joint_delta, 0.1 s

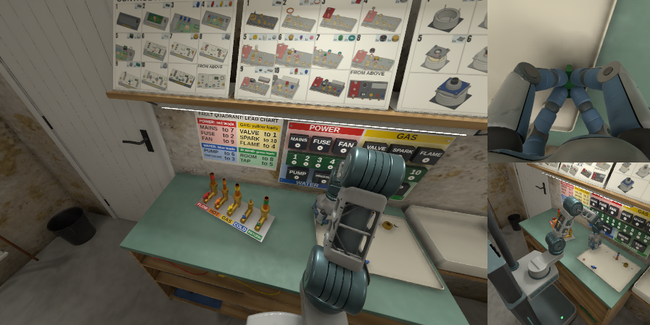R joints 0 15 24 116 0 40 -68, 566 -88 29, 0 0 -100, 59 81 0, 12, tips 0 -15 157, 16 0 157, 0 16 157, -15 0 156. Torso joints 550. Base. Camera 25 180 735, 78 15 -61, 19 -98 0

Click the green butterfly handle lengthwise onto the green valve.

R500500488499500513500488t500514492i479500488m500477487r519500488 B500500500
